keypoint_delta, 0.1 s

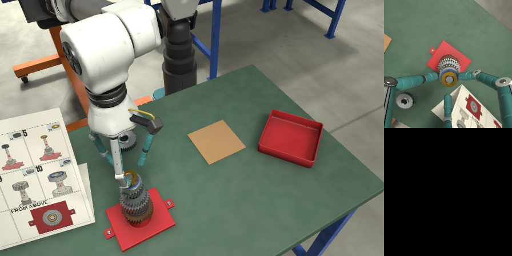R -134 551 381, 0 100 1, -82 0 -57, 44, tips 0 -28 200, 25 14 200, -24 14 200. Base. Camera 765, 0 75 67, 100 1 0

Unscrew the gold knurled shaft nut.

R500503500508499467494499532t500500500i500500500m500500500 B500500500
